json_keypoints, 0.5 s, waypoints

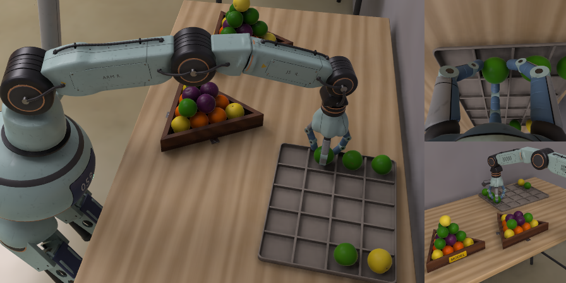R 655 199 43, 0 0 -100, 85 -52 0, 47, tips 0 -31 146, 28 16 146, -27 16 146. Base. Camera 614 -895 1113, -17 69 -70, 97 24 0
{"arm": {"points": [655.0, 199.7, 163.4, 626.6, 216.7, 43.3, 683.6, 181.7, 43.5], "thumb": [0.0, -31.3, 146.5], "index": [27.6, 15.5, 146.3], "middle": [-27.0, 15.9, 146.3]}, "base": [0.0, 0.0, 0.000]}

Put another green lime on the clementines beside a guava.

{"arm": {"points": [641.9, 204.0, 201.7, 618.3, 217.6, 81.9, 663.4, 191.0, 81.4], "thumb": [0.0, -22.9, 144.0], "index": [17.4, 10.1, 142.8], "middle": [-15.4, 9.3, 142.2]}, "base": [-0.2, 0.0, 0.000]}
